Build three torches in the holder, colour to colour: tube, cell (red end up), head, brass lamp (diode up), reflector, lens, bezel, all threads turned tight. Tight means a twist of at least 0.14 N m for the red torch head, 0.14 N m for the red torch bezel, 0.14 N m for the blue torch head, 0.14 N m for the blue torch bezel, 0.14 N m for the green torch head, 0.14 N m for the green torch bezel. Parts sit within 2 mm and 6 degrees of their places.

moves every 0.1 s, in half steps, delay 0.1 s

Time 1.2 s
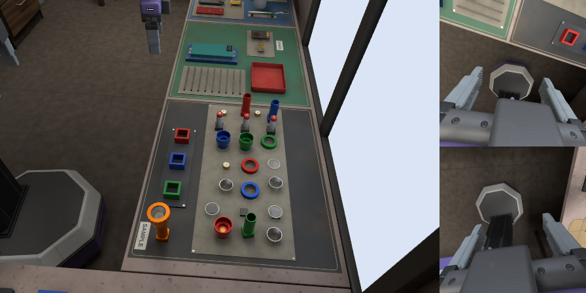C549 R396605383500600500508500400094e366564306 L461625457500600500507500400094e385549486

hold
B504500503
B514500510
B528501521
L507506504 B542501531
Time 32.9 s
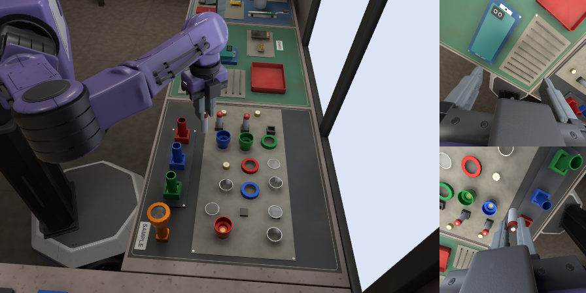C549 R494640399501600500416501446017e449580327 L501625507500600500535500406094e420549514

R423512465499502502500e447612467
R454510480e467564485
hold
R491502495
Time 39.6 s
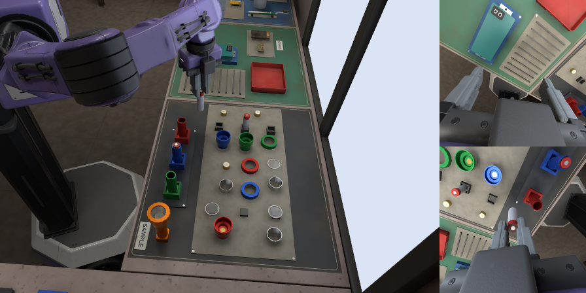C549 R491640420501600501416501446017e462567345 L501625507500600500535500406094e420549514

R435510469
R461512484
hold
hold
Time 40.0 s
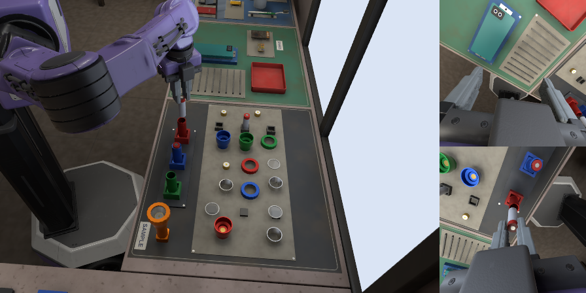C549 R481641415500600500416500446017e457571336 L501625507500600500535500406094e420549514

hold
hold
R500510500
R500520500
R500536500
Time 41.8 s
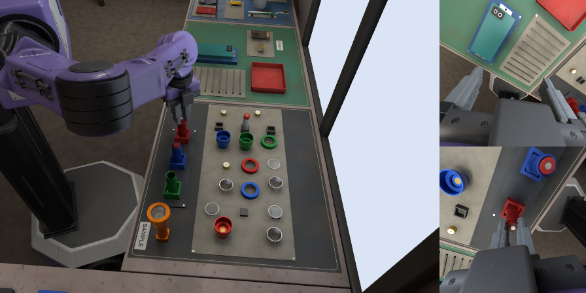C549 R480659415500600500416500446017e461576339 L501625507500600500535500406094e420549514

hold
hold
R500498500
R505484503
R518470505
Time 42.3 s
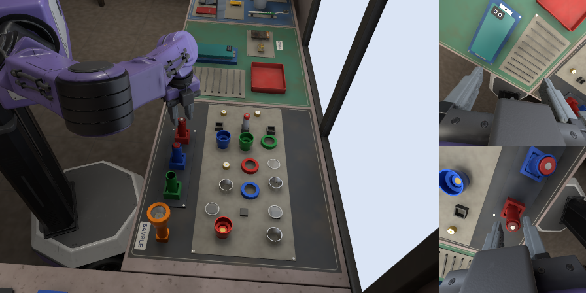C549 R480659415500600500416500446034e461576339 L501625507500600500535500406094e420549514

R551468514
R583474522
R613484531
R627492534
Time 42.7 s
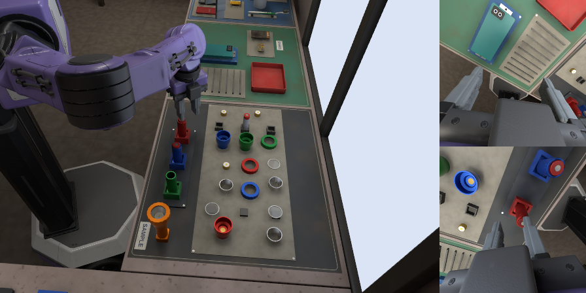C549 R487655417500600500416500446034e462573341 L500625507500600500535500406094e420549514

R633498536
R633502536
R630508534
R621514533
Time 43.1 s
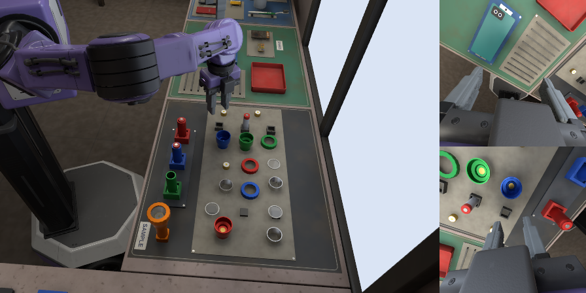C549 R508654422499600500416499446034e470571353 L501625507500600500535500406094e420549514

R595524526
R567528518
R536522508
R517512502
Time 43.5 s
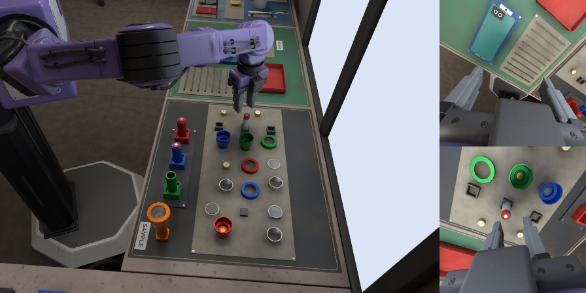C549 R525657427499600500416499446034e476574365 L501626507500600500535500406094e420549514

hold
hold
hold
R500516500498500499500
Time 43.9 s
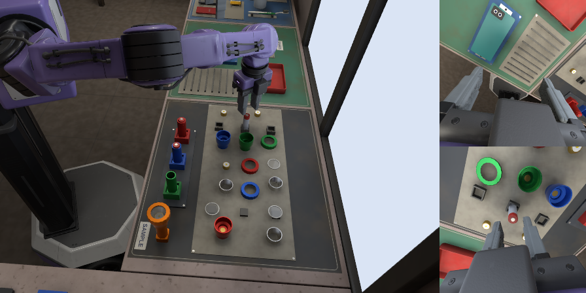C549 R527659427500600500416500446034e477576366 L501625507500600500535500406094e420549514

R500530500
R500540500
R500538500
R500526500
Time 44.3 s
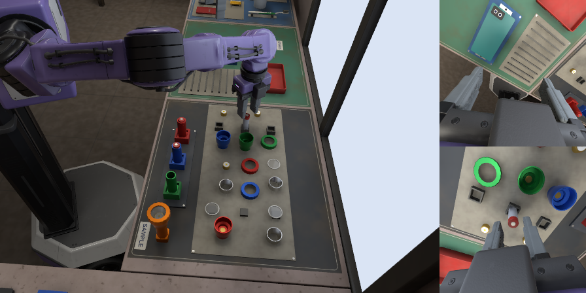C549 R527663427500600499416500446034e477577367 L501625507500600500535500406094e420549514

hold
hold
hold
R498500499500500500478
hold
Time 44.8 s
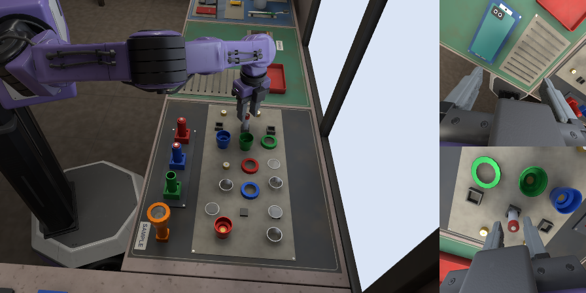C549 R527666427500600499416500446034e478579368 L501625507500600500535500406094e420549514

hold
hold
R500496500
R500478500500500500493
R498454499
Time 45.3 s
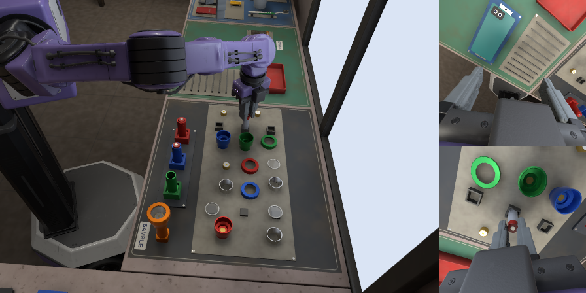C549 R527666427500600499416500446017e478579367 L501625507500600500535500406094e420549514

R491422491500500500504
R480398478
R461394454
R440406429
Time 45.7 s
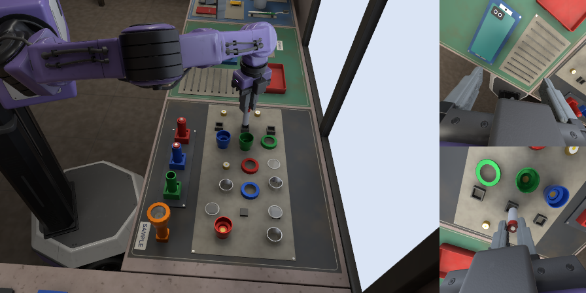C549 R526655426501600500416500446017e475574364 L501626507500600500535500406094e420549514

R423428406
R414450394
R408470389
R404484387
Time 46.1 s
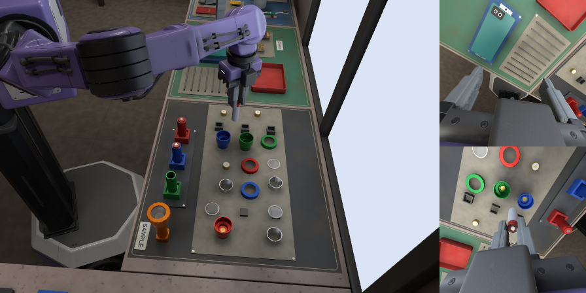C549 R515642413501600500416501446017e465569348 L501625507500600500535500406094e420549514

R404492387
R403498389e400638382
R402502390501498503500e398692402
R404504391e393706433
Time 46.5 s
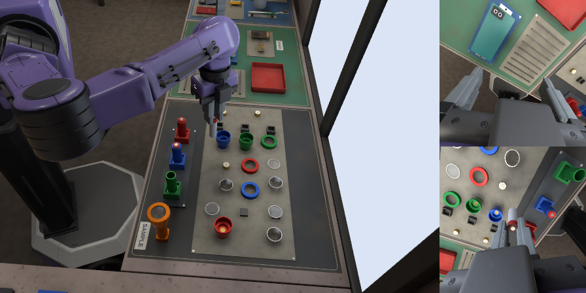C549 R500639394501600500416501446017e449580327 L501625507500600500535500406094e420549514

R407504391e381678459
R409506394
R424508409
R442510430
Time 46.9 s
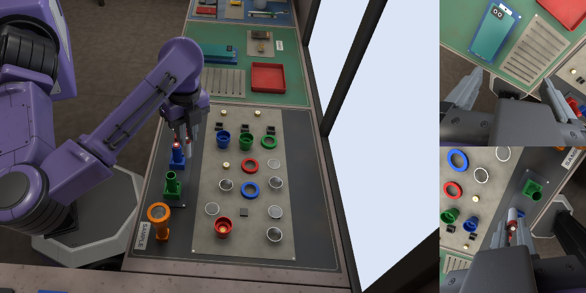C549 R485640377501600502417502445017e430611318 L501625507500600500535500406094e420549514

R466508457496502503500
hold
R495502493
hold
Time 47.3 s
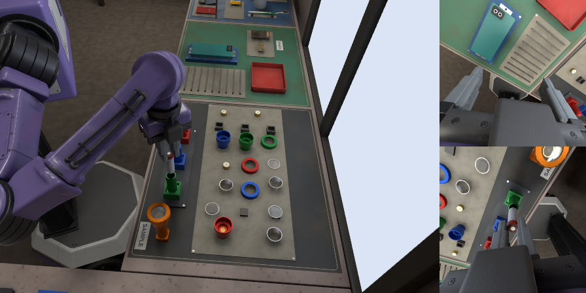C549 R478641368500600501416500446017e419617317 L501625507500600500535500406094e420549514

hold
hold
R499510502
R499520502
